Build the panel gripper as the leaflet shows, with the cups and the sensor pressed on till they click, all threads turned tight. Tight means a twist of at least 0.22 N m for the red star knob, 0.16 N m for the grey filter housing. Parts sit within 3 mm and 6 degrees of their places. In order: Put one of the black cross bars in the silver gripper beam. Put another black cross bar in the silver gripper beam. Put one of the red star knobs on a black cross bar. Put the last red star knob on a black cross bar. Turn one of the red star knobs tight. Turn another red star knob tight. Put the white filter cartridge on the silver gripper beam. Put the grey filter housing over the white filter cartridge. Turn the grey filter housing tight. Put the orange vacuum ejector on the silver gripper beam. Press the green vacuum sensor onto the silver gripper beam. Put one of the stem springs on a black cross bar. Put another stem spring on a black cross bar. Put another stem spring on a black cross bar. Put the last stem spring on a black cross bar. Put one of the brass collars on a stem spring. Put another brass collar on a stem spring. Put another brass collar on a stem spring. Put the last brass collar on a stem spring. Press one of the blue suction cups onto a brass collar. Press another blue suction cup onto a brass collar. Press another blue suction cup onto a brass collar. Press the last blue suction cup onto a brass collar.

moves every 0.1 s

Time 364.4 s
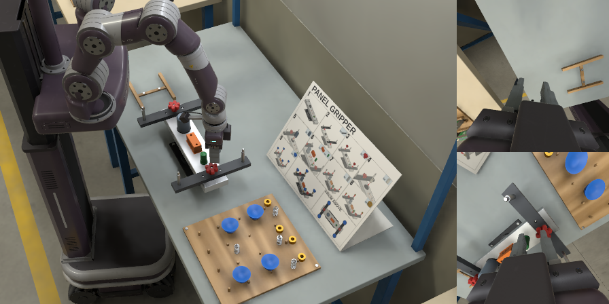C548 R489827546500600500492500400031e456708550 L436819708499600499489499401037e419698686

R533513460500506500500
R526514456499506499500
R518514453499506499500
R512514451499505499500
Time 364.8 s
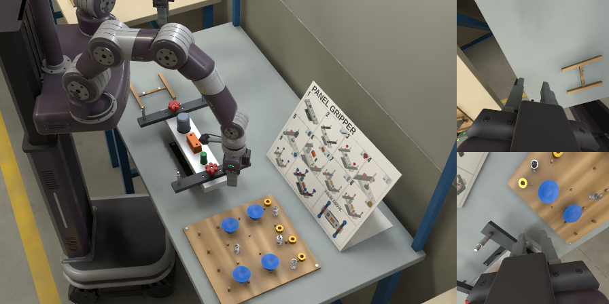C548 R500832530500600501484501401031e463718538 L437819708499600499489499401037e419698686

R508516451499505499500
R505519456499505499500
R503521464499504499500
R502519478
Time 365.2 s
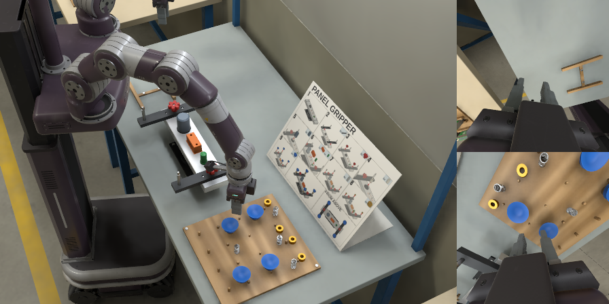C548 R504840511500600501477501403031e465728527 L437819708499600499489499401037e419698686

R500514491499501500500
R499507498
R499502500
hold
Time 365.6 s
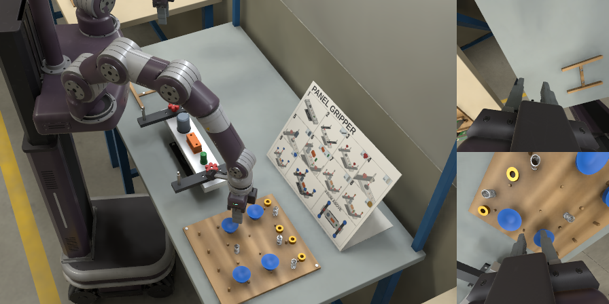C548 R504845507500600500475500403031e466732525 L437819708499600499489499401037e419698686

hold
hold
hold
B499497504
B495488515
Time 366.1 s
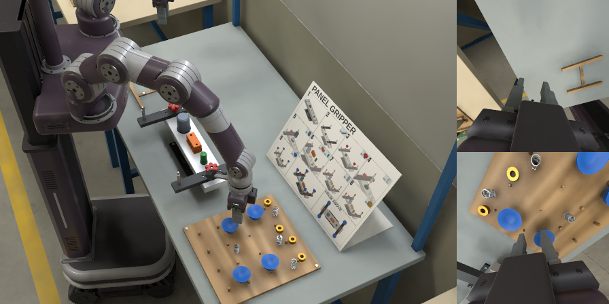C548 R505845507500600500476500403031e466732525 L436819708499600499489499401037e419698685

B491477529
B487466543
B483457554
B481449563
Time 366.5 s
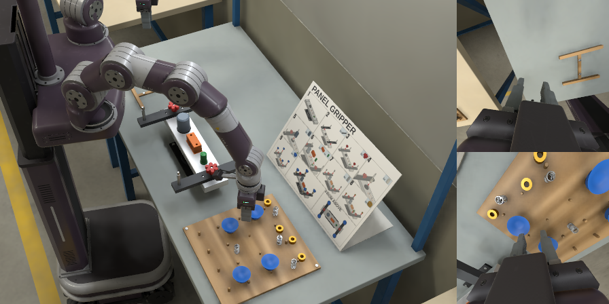C548 R511845508500600500488500401031e471732521 L419819700499600499501499400037e405698675

B480445569
B480443573
B480443572
B480445568
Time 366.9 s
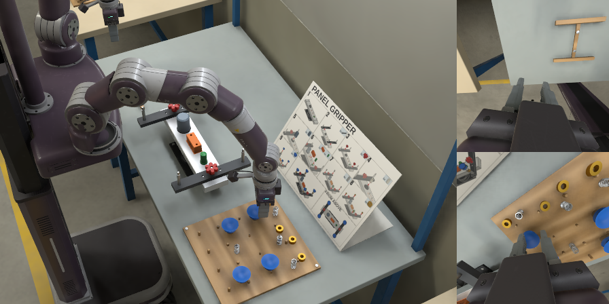C548 R521845512500600500506500400031e481732517 L395819682500600499520499402037e383698653

B482451562
B485459552
B488468540
B492479526
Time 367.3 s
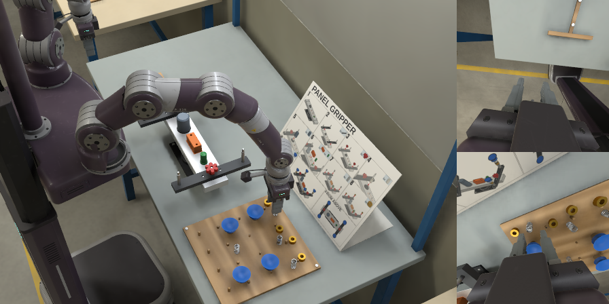C548 R531845516500600500525500403031e489732515 L375818660500600500538500407037e371698633

B496491512
hold
hold
hold
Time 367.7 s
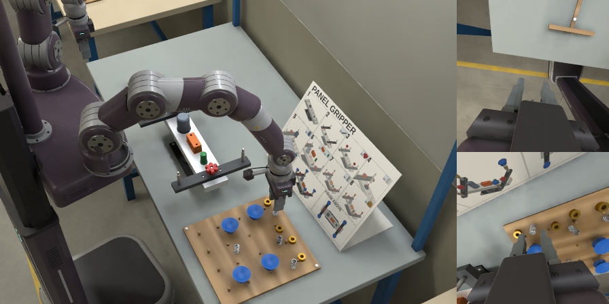C548 R532845518500600500527500404031e490732515 L373819659500600499540499408037e369698631

hold
hold
hold
hold
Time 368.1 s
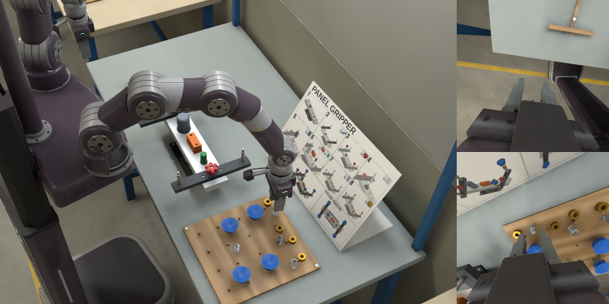C548 R532845518500600500527500404031e490732514 L373819658500600499540500408037e369698630

hold
R499497501
R499495502
R499499502
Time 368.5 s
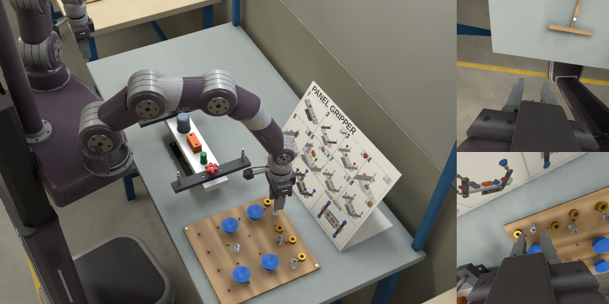C548 R532844518500600500527500404031e489731515 L373819659500600499540499408037e369698630

R499503501
R499503500
hold
hold
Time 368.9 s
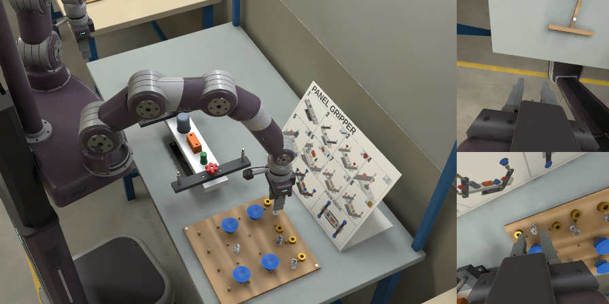C548 R532845519500600500527500404031e490732515 L373819659500600499540499408037e369698630

hold
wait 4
R499503498
R499508497
R499513498
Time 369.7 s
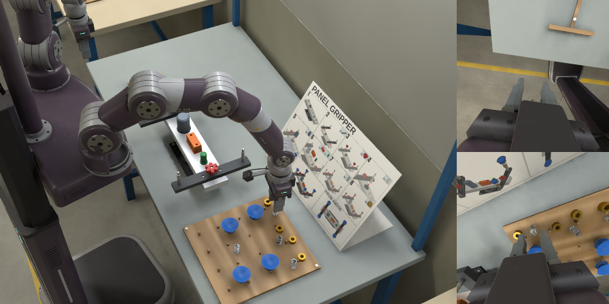C548 R532847518500600500527500404031e490734515 L373819659500600499540499408037e369698631

R499516499
R499515499500500499500
R499510500
R499505500
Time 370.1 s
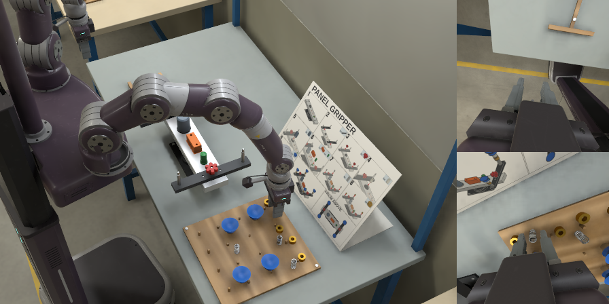C548 R531854518500600500527500404031e491739515 L373819659500600499540499408037e369698630

hold
hold
R500499499500500500469
hold
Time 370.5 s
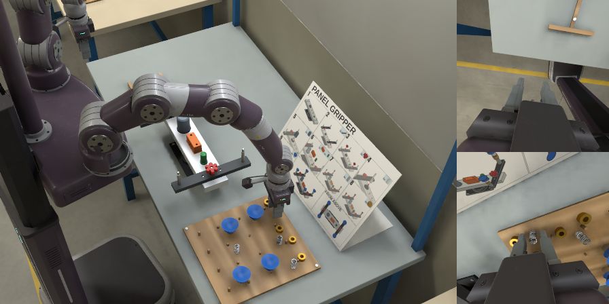C548 R531854518501600500527500404016e491739515 L373819659500600499540499408037e369698630

R499499500
hold
R499498500
R499492499
